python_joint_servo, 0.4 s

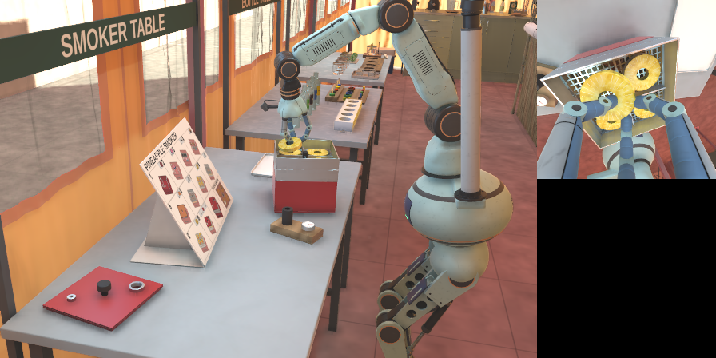R joints -14 19 96 -13 67 141, 444 66 231, -11 -21 -97, -49 -84 24, 26, tips 0 -22 147, 17 9 146, -18 10 147. Torso joints 270. Base. Camera 149 1821 785, 20 -91 -37, -97 -22 2
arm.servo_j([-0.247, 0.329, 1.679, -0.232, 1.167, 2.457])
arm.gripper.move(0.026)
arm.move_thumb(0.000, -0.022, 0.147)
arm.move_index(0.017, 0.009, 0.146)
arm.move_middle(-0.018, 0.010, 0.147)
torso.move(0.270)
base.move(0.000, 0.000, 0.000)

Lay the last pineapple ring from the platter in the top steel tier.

arm.servo_j([-0.298, 0.339, 1.685, -0.229, 1.168, 2.520])
arm.gripper.move(0.010)
arm.move_thumb(0.000, -0.015, 0.144)
arm.move_index(0.015, 0.006, 0.145)
arm.move_middle(-0.013, 0.005, 0.144)
